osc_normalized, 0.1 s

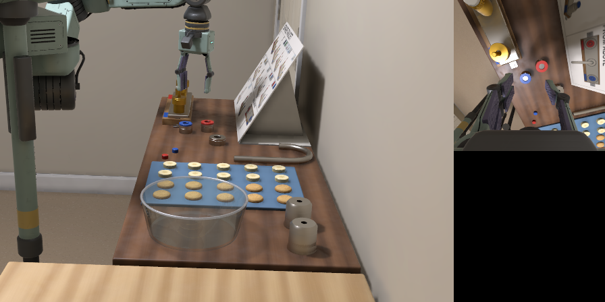R 645 22 129, 0 1 -100, 56 -83 -1, 60. Base. Camera -377 -1419 558, 59 74 -33, 79 -61 5

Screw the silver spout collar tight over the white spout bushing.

[-0.010, -0.090, -0.031, -0.001, 0.002, 0.274, 0.00, 0.000, 0.000, 0.000]
